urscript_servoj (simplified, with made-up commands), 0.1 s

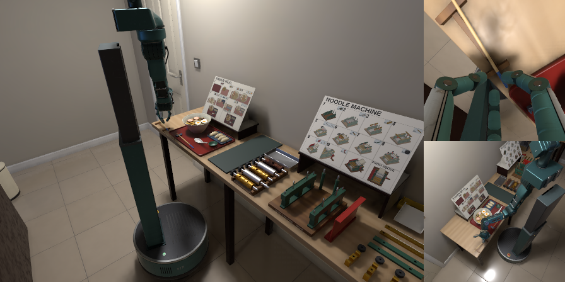R joints -77 14 80 32 -70 124, 120 426 78, 1 -1 -100, 63 -77 1, 28, tips 0 -23 152, 19 11 153, -19 11 153. Torso joints 833. Base. Camera -58 -1257 836, 27 82 -50, 94 -33 -5
servoj([-1.3503, 0.2473, 1.3963, 0.5608, -1.2272, 2.1564])
rq_move(207)
set_thumb([0.000, -0.023, 0.152])
set_index([0.019, 0.011, 0.153])
set_middle([-0.019, 0.011, 0.153])
set_torso([0.833])
set_base([0.000, 0.000, 0.0000])

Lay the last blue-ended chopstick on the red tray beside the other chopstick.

servoj([-1.3765, 0.3325, 1.2837, 0.5617, -1.1860, 2.1651])
set_middle([-0.019, 0.011, 0.152])
